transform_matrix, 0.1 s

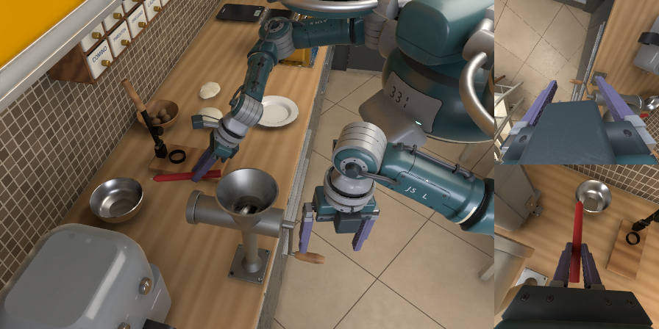R 481 -281 191, 53 -26 -81, -44 -90 0, 18. L 397 121 330, 2 -7 -100, 89 -45 5, 80. Camera 684 394 913, -32 -63 -71, -87 50 -5
right matrix: 0.724 -0.444 0.528 0.481 -0.358 -0.896 -0.262 -0.281 0.590 0.001 -0.808 0.191; gripper: 0.018
left matrix: 0.451 0.892 0.021 0.397 0.891 -0.449 -0.067 0.121 -0.050 0.049 -0.998 0.330; gripper: 0.080

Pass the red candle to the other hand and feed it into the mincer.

right matrix: 0.723 -0.444 0.528 0.481 -0.358 -0.896 -0.263 -0.281 0.590 0.001 -0.807 0.211; gripper: 0.000
left matrix: 0.451 0.892 0.022 0.397 0.891 -0.449 -0.068 0.121 -0.051 0.050 -0.997 0.349
